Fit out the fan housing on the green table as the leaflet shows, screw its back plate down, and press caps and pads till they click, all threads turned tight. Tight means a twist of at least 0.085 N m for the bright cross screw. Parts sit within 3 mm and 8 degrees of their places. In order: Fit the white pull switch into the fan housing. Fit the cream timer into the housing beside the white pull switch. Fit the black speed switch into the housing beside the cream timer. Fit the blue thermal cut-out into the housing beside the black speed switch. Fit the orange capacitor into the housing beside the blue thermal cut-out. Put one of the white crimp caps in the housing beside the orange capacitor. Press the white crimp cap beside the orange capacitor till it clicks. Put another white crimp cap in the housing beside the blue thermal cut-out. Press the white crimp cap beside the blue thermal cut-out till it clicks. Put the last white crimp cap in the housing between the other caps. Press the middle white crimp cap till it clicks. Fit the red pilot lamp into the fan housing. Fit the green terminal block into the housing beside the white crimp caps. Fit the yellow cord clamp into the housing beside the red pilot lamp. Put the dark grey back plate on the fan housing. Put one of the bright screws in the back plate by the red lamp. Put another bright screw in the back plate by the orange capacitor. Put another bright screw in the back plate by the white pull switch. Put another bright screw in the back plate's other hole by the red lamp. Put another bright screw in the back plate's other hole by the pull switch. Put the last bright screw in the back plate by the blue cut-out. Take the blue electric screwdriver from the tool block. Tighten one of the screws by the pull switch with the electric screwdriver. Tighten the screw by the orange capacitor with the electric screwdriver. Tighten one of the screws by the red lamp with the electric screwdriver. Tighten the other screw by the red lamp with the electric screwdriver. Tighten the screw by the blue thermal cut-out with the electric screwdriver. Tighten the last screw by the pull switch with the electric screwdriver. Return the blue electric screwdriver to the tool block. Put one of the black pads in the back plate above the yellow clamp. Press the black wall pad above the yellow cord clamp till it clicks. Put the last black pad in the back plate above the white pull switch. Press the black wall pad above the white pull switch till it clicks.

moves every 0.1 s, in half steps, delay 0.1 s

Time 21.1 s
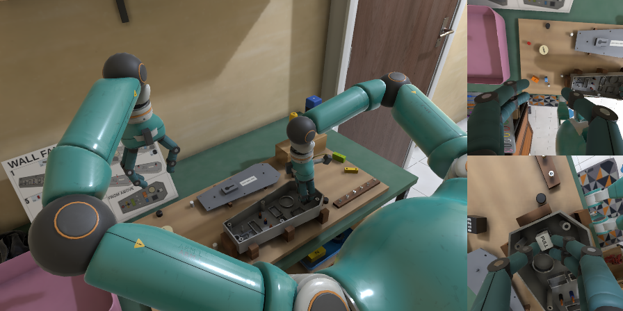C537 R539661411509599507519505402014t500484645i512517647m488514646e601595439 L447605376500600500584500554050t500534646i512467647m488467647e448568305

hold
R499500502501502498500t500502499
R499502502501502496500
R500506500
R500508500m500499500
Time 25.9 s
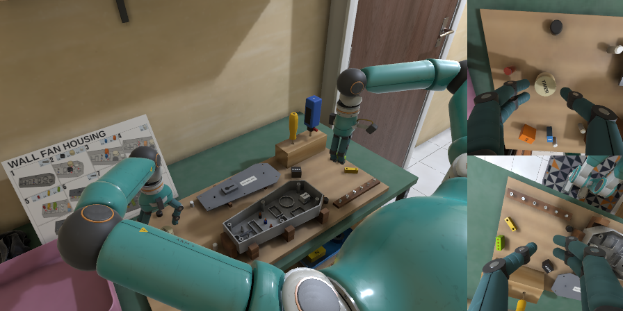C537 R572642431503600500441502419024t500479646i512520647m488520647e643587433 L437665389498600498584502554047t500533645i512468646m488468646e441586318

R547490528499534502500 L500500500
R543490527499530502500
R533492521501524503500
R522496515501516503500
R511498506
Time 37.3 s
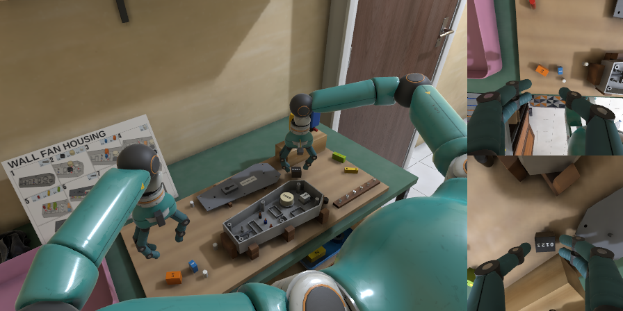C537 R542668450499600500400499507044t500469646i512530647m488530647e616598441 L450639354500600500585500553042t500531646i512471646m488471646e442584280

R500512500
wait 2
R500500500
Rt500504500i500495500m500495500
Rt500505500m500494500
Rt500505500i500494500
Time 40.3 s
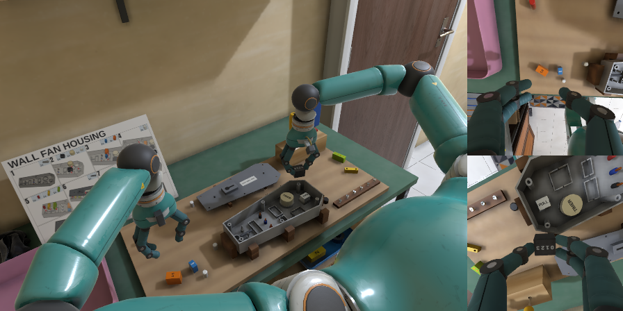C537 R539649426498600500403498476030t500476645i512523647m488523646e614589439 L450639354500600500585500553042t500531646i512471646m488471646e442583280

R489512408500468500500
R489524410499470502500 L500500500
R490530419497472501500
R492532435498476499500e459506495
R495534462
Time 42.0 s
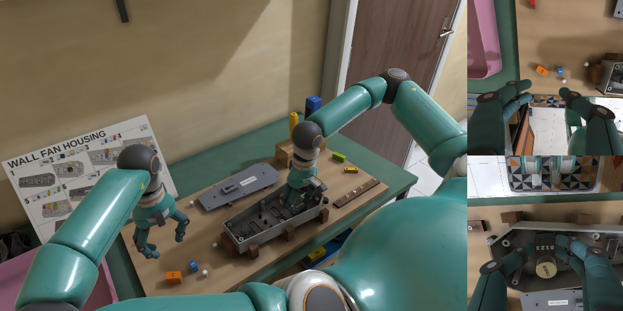C537 R535661400498600499416498446030t500476645i512523647m488523646e599592438 L450639354500600500585500553042t500531646i512471646m488471646e442583280

R500510500
R500510500
R500506500
hold
hold
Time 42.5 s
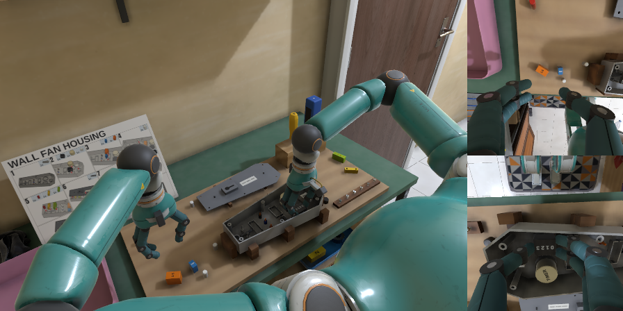C537 R535663399498600499416498446030t500476645i512523647m488523646e599594438 L450639354500600500585500553042t500531646i512471646m488471646e442583280

Rt500503499i500497499m500497499
Rt500501500i500499500m500499500
Rt500498500i500502500m500502500
Rt500497500i500503500m500503500
Rt500497500i500504500m500504500
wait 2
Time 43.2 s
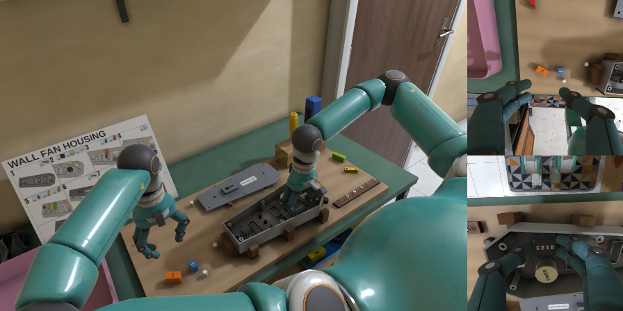C537 R535663399498600499416498446036t500473645i512526647m488525647e599594438 L450639354500600500585500553042t500531646i512471646m488471646e442583280

Rt500499500
Rm500501500
hold
R500494500
R500480500
R500478500
R500488500
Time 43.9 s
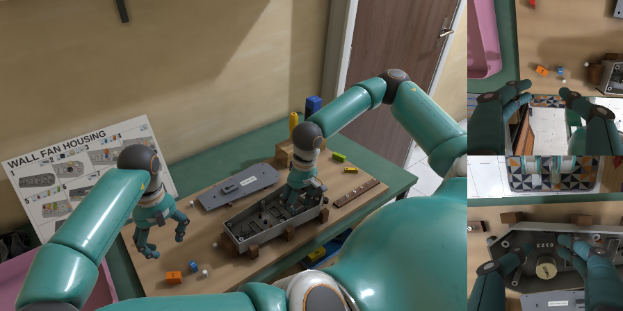C537 R535660399498600499416498446039t500471645i512528647m488528647e599593438 L450639354500600500585500553042t500531646i512471646m488471646e442583280

hold
hold
hold
R507486505 L506514507499504502500t500491500i500508500m500508500
R517472513 L514534514499510502500t500496499i500502500m500502500
R539466532 L521556523499518502500t500487497i500510498m500509498
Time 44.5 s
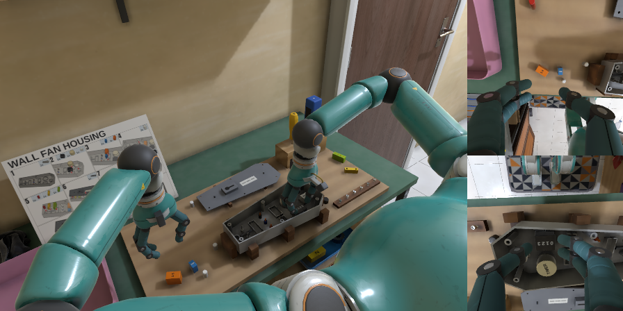C537 R536658400498600499416498446039t500471645i512528647m488528647e600591438 L450640355499600500585501552040t500529646i512472647m488472646e442583281

R562466551 L527572529499524502500t500495500i500505500m500504500e495492541
R576464560501500498500e601480497 L531580531499526502500t500497501
R581464563 L527576529500524504500t500499501i500503501m500502501
R581464564 L519564518499518502500t500497500i500502500m500502500
R581470564501502498500 L511544511500510500500t500486495i500510497m500510497
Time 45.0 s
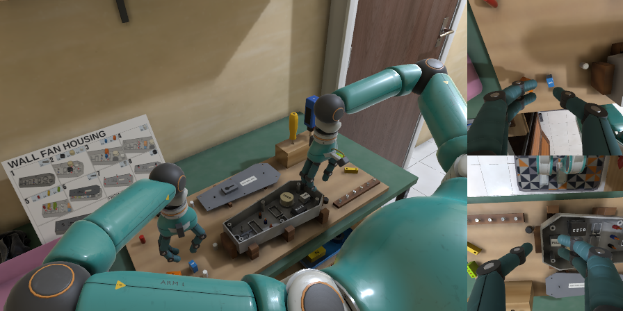C537 R552648413498600500416498446039t500471645i512528647m488528647e623587438 L457659362497600499594503533024t500521645i512480646m488479646e441582293

R582474567 L505522504t500498500i500502500m500502500
R582478567 L502508501t500503501i500499501m500500501
R579480564501500498500
R574484560
R557486547 Li500499500
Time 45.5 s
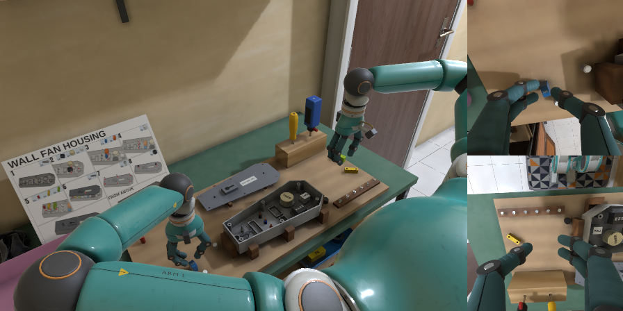C537 R575641431499600500415499447039t500471645i512528647m488528647e650588430 L459665364497600499596503529019t500518645i512482647m488482646e440584296

R539490534
R519496518
hold
R500500500
hold
hold
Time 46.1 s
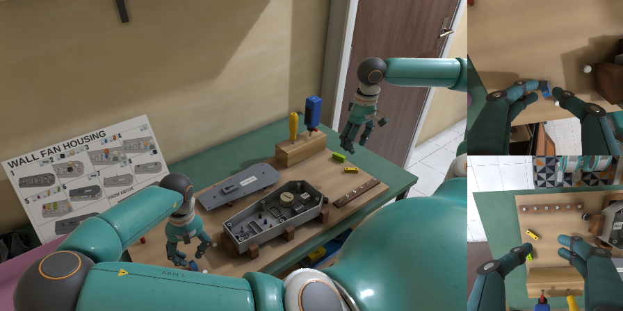C537 R584639438500600500415500447039t500471645i512528647m488528647e657588426 L459665364497600499596503529021t500520645i512482647m488481647e440584296

L500502500500504500500
L497504501499506502500
L497510501499506502500
L500514500500504500500
L500518500
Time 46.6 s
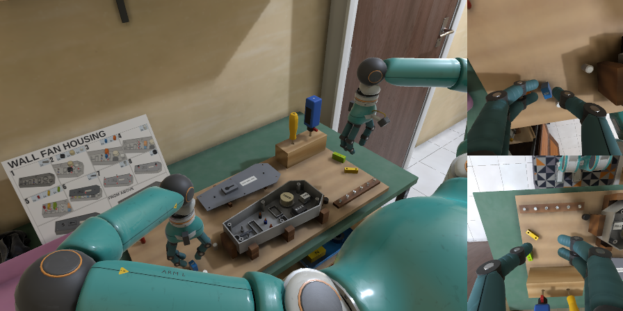C537 R584639438500600500415500447039t500471645i512528647m488528647e657588426 L458667364496600499597504525021t500520645i512482647m488481647e440584297

L500518500
L500512500
hold
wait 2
Lt500495500i500505500m500505500
hold
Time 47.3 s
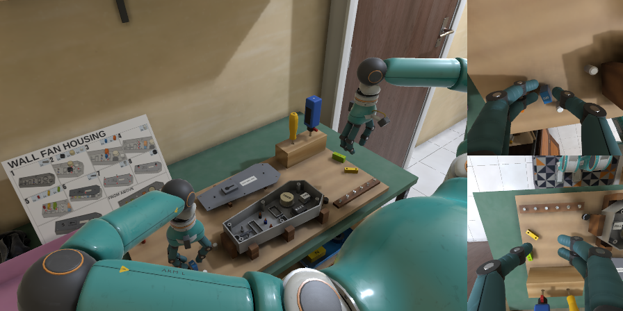C537 R584639438500600500415500447039t500471645i512528647m488528647e657588426 L458670364496600499597504525021t500520645i512482647m488481647e439585298

Li500505500m500505500
Lt500499500i500501500m500501500
Lt500496499i500504499m500504499
Lt500499500i500501500m500501500
Lt500496499i500504499m500504499
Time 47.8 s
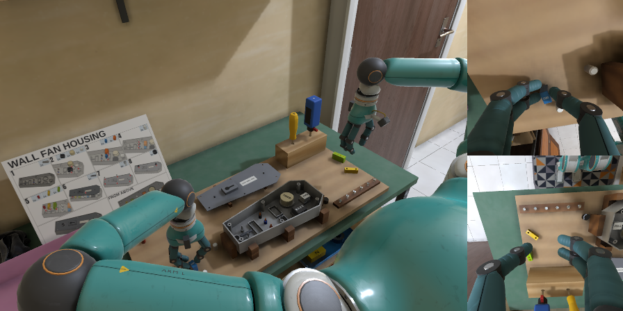C537 R584639438500600500415500447039t500471645i512528647m488528647e657588426 L458670364496600499597504525011t500515645i512486647m488486647e439585298

Lt500493497i500505498m500506498
Li500505498
Lt500493497i500505498m500507497
Lm500508497
Lt500495498
hold
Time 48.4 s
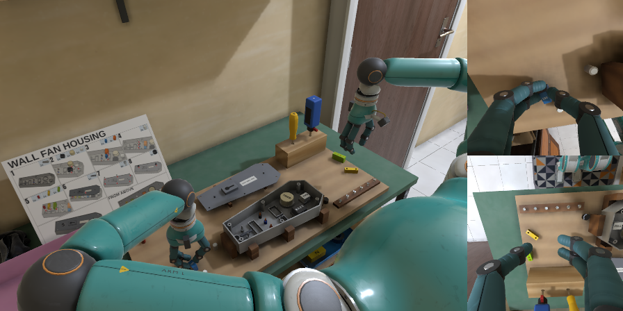C537 R584639438500600500415500447039t500471645i512528647m488528647e657588426 L458670364496600499597504525004t500511644i512494644m488487646e439585298

L500492500
L500476500
L512462507500502500500
L536456518
L556454527499504502500t500496499i500499501e512470541
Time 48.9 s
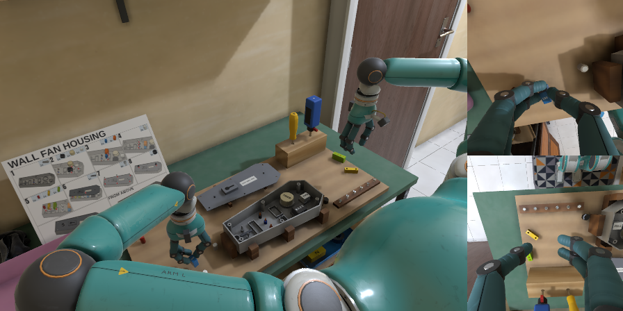C537 R584639438500600500415500447039t500471645i512528647m488528647e657588426 L460664365496600499597504524003t500511644i512494644m488487646e440584297

Re499492497 L570452535500504500500e516464553
L576452537498504499500e519464558
L578450538498504499500e524464562
L578454538500504500500t500496499m500506498e529466564
L581460539500506500500t500497499i500499500m500505498e535466566
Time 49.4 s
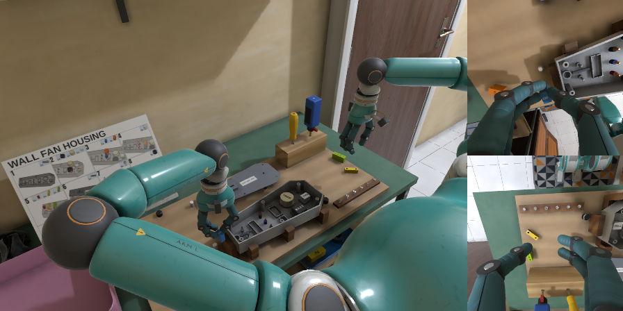C537 R584639438500600500415500447039t500471645i512528647m488528647e657587426 L480650375496600499598505521004t500512645i512493645m488487646e445575311

L583474540500506500500t500498499e539472572
L586488543500504500500t500499500i500498501m500504499e543478578
L588502544501504498500e548484582
L586514543501506498500e551494581
L586520543500506500500e555498581
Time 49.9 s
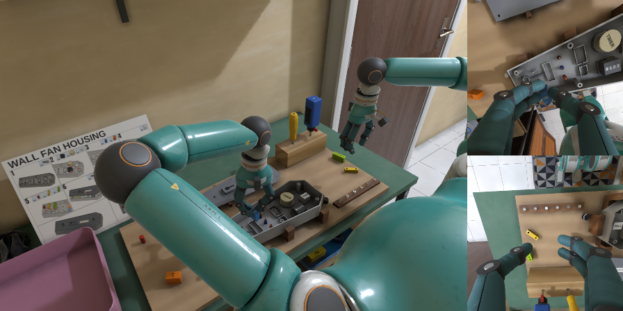C537 R584639438500600500415500447039t500471645i512528647m488528647e657587426 L504646386495600499599505516006t500513645i512491646m488487647e456567332

L585522542500506500500i500499500e559504577
L572526536m500503499e551508564
L547534522501502498500t500499499
L526538512501502498500i500499500
L509538505t500499500m500502500
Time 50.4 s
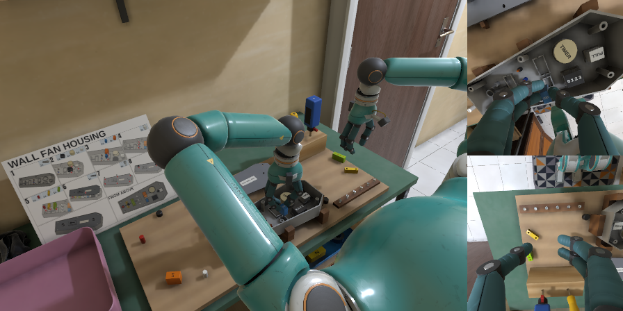C537 R584639438500600500415500447039t500471645i512528647m488528647e657587426 L522654395495600499599505512007t500513645i512491646m488487647e470569351

L500528500t500498499m500503499
L499514497t500496499i500501500m500504499
hold
Lt500497499
Lt500498499
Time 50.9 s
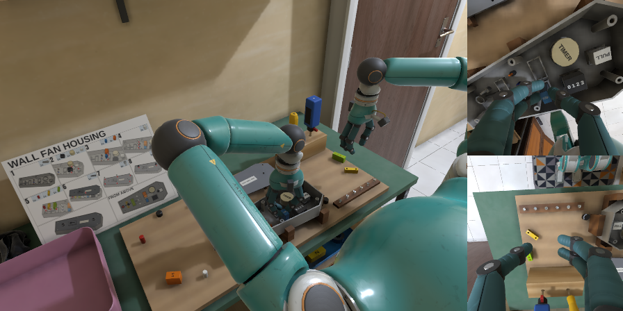C537 R584639438500600500415500447039t500471645i512528647m488528647e657587426 L523659395495600499599505512006t500513645i512491646m488487647e471572354

Lt500499500i500499501m500503499
hold
Lt500499500i500499500
hold
L499500502501500503500m500502499
L499502504503502503500i500499500
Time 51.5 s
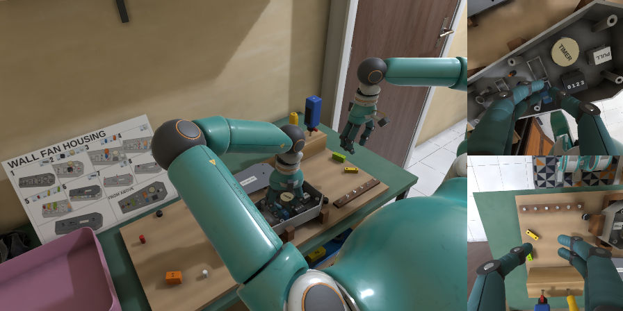C537 R584639438500600500415500447039t500471645i512528647m488528647e657587426 L523659395495600499599505511007t500513646i512490646m488487647e471572354

Lt500499499
hold
L500502500
L500504500t500498499i500501500m500503499
L500508500t500496499i500502500m500504499
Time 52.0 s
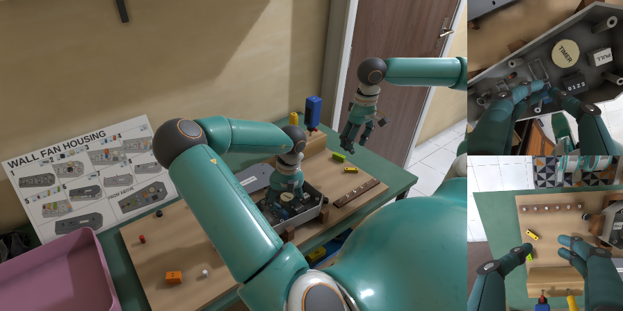C537 R584639438500600500415500447039t500471645i512528647m488528647e657587426 L522660396494600501599506511008t500514645i512489646m488487647e471572354

L500510500t500495498i500503499m500505498
L500512500
L500512500t500497499i500501499
L500510500t500498500m500504499
hold
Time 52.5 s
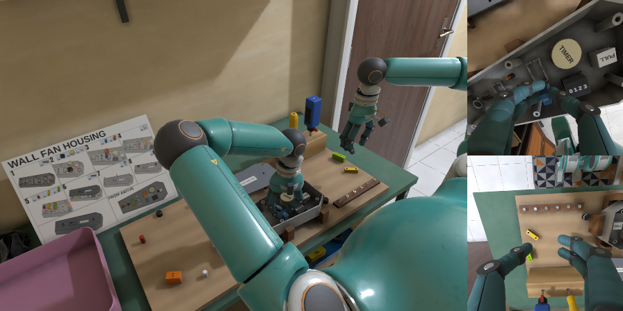C537 R584639438500600500415500447039t500471645i512528647m488528647e657587426 L522662396494600501599506511005t500512645i512492645m488487647e471573355

Li500499501
hold
Lt500499499m500503499
Li500499500
Li500499500
L500498500m500502499
L500492500t500498500i500501500m500504499
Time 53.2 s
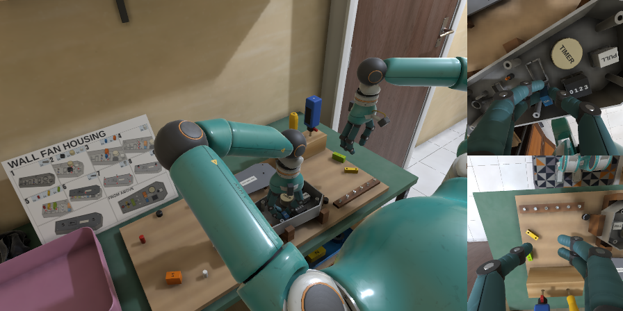C537 R584639438500600500415500447039t500471645i512528647m488528647e657587426 L522662396494600500599506511007t500513645i512490646m488488647e471573355

L500486500t500496499m500505498
L500484500t500495498i500502499m500506498
L500488500t500496498m500505498
Lt500497499i500500499m500504499
Lt500498500i500499501
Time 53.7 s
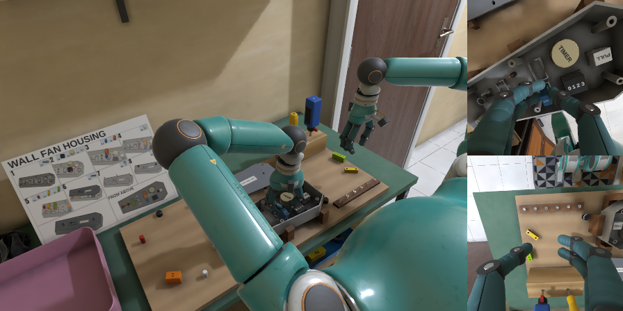C537 R584639438500600500415500447039t500471645i512528647m488528647e657587426 L522659396494600501599506511005t500512645i512492645m488488647e471572354

Li500499501
hold
hold
L499504502498496499500t500499499i500499500m500503499
L499508502496492499500
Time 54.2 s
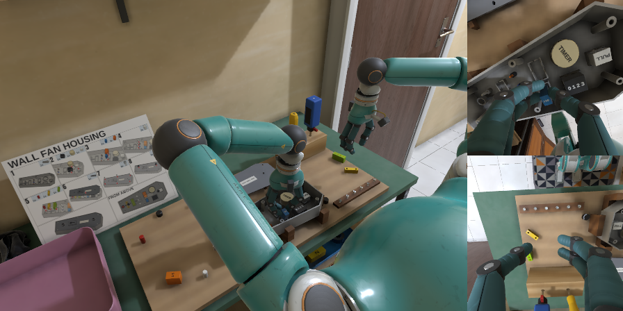C537 R584639438500600500415500447039t500471645i512528647m488528647e657587426 L522659396494600500599506511006t500513646i512491646m488487647e471572354

L498510499496494499500
L498510499496498499500t500499500m500502499e503502503
L500508500495500496500m500503499
L502504501493500495500t500498500
L500502500493500495500
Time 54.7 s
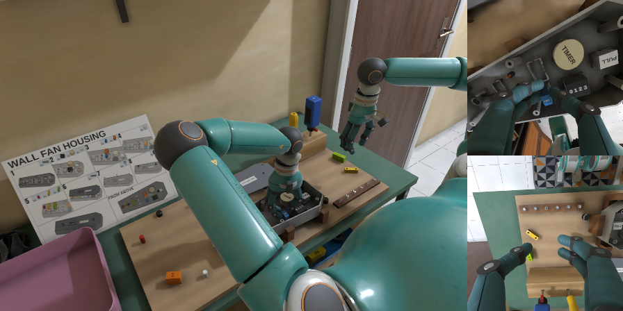C537 R584639438500600500415500447039t500471645i512528647m488528647e657588426 L522662396497600496599504514008t500514646i512490646m488488647e471574355

L499500502493500495500t500498499
L499502504493500495500m500502499
L499506504491500495500t500499499
L499506502493502495500i500499500
L499506502
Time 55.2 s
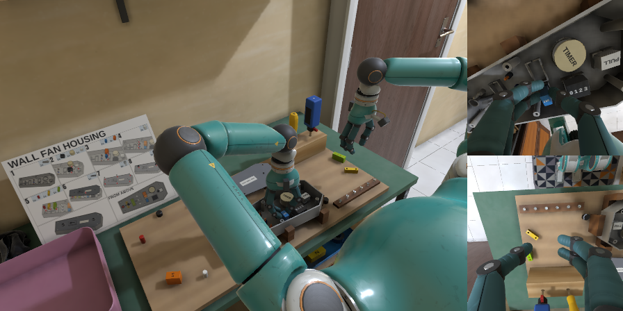C537 R584639438500600500415500447039t500471645i512528647m488528647e657587426 L522663396501599489599500514008t500513645i512490646m488487647e470577356

L501506498505500504500t500497499i500501500m500503499
L501506498512500509500t500496499m500504499
L501504498511500506500t500495498i500503499
hold
Lt500497499i500501500
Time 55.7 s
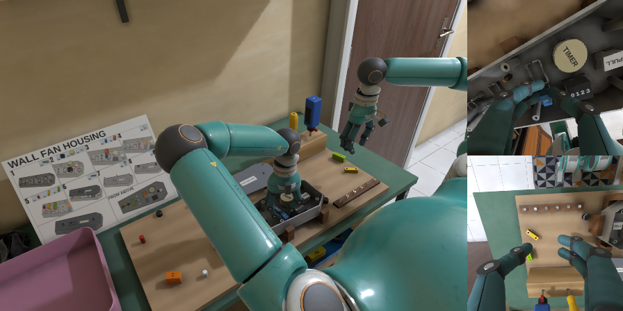C537 R584639438500600500415500447039t500471645i512528647m488528647e657587426 L522664396498600494599503514006t500512645i512491646m488487647e470576356

Lt500499500i500499501m500504499
hold
Lt500499500m500503499
Li500499500
hold
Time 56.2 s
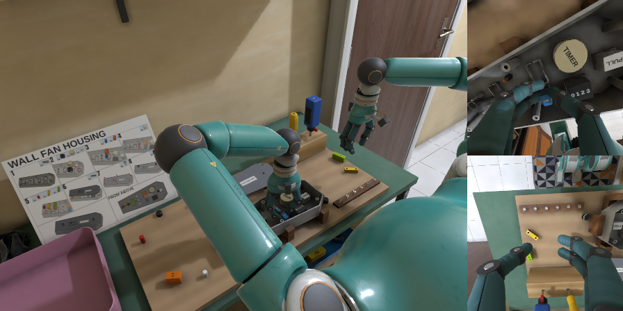C537 R584639438500600500415500447039t500471645i512528647m488528647e657587426 L522664396498600494599503514007t500513646i512491646m488487647e470576356

Lt500499500m500502499
Lm500501500
Lt500501500m500499500
Lt500502500i500498500m500498500
Lt500504500i500496500m500496500
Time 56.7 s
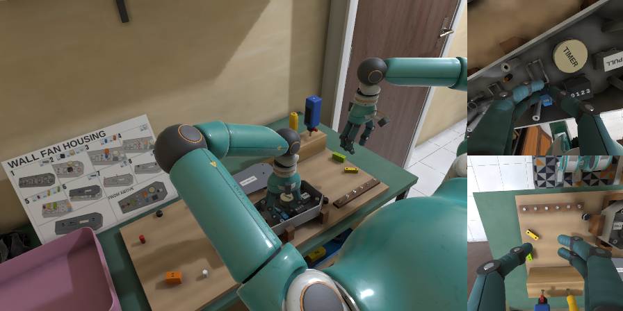C537 R584639438500600500415500447039t500471645i512528647m488528647e657587426 L522664396498600494599503514008t500514646i512490646m488487647e470576356

Lt500504500i500495500m500496500
Li500495500
hold
Lm500500499
hold
L500498500
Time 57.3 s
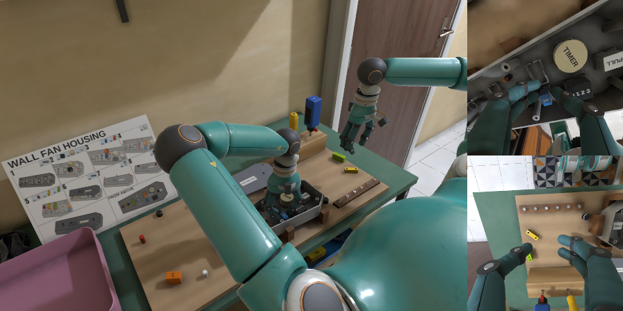C537 R584639438500600500415500447039t500471645i512528647m488528647e657587426 L522664396498600494599503514017t500518646i512484646m488483647e470576356

L500494500
L499488502
L500482500
L500480500
L500488500
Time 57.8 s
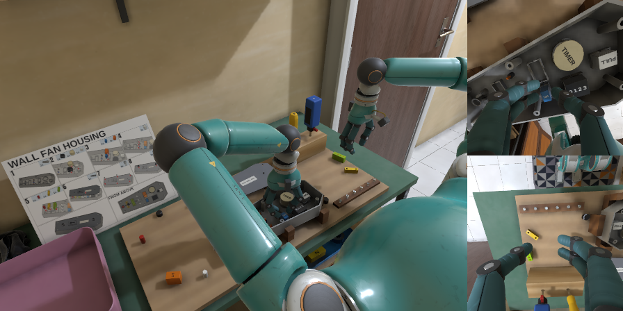C537 R584639438500600500415500447039t500471645i512528647m488528647e657587426 L522661396498600494599503514017t500518646i512484646m488483646e470575355

hold
hold
L494488498500496500500t500504499i500495500m500496500
L488478493500492500500t500506499i500493500m500494500
L470480482500484500500
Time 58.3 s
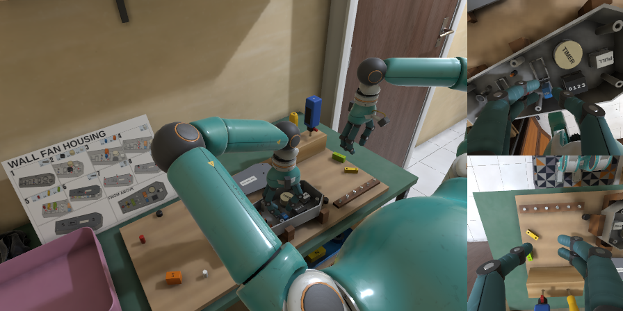C537 R584639439500600500415500447039t500471645i512528647m488528647e657587426 L521658396498600494599503516021t500520646i512482646m488482646e470574354

L453486472500474500500t500503500e469480456
L442490466502468501500
L441490465502466501500
L441490465499464502500
L439488464499464502500
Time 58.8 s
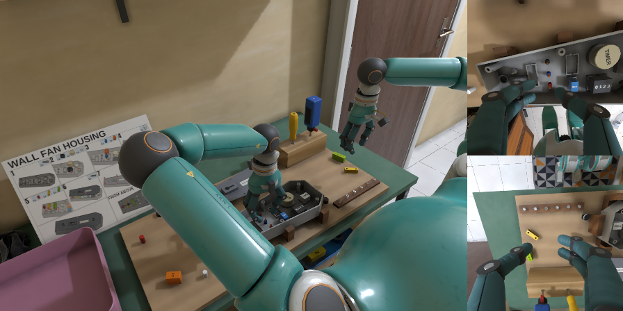C537 R584639438500600500415500447039t500471645i512528647m488528647e657587426 L508655388499600495591503541030t500524645i512477646m488477646e461570342

L439490464502466501500
L441490465502466501500
L441492465500464500500e473498434
L441494465499466502500e475500435
L439498464501466503500e475506435
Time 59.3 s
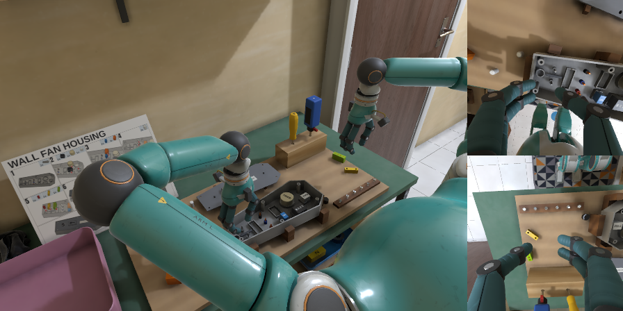C537 R584639438500600500415500447039t500471645i512528647m488528647e657588426 L491652378501600496572502569030t500524645i512477646m488477646e451569324

L439502464501464503500e477510436
L441508465499464502500e479516441
L441512465499466502500e481520442
L440512467501466503500e481524442
L440514467500464500500e479534441
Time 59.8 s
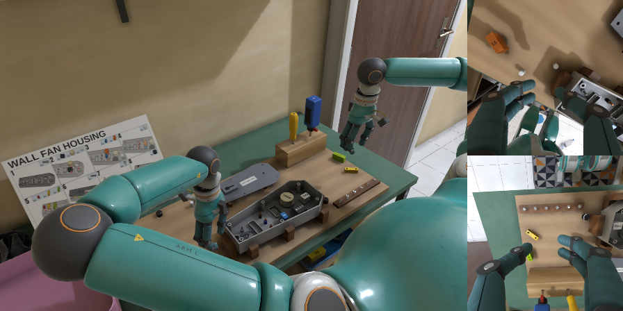C537 R584639438500600500415500447039t500471645i512528647m488528647e657588426 L474654368500600497545502589030t500524645i512477646m488477646e445573306

L440516467500466500500
L439516464499466502500
L440514467501466503500
L440516467501466503500
L446516467499468502500
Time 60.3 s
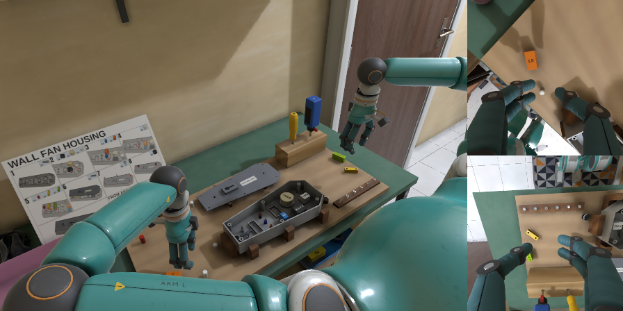C537 R584639438500600500415500447039t500471645i512528647m488528647e657587426 L457658359501600498514502599030t500524645i512477646m488477646e441581290

L452518474499472502500
L471526485499484502500
L491532495
L500522500
hold
